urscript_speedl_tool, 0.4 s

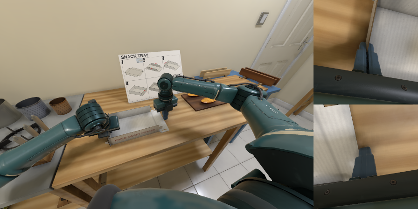R 47 407 406, 4 100 -1, 91 -3 41, 0. L -217 387 300, -18 87 45, 94 3 33, 1. Base. Camera 420, 0 62 79, 100 0 0

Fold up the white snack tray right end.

speedl(in_tool([-0.003, -0.002, -0.010, 0.00, 0.21, 0.00]), a=5) # right
rq_move(255) # right
speedl(in_tool([0.000, 0.000, 0.000, 0.00, 0.00, 0.00]), a=5) # left
rq_move(254) # left
set_base([0.000, 0.000, 0.000])
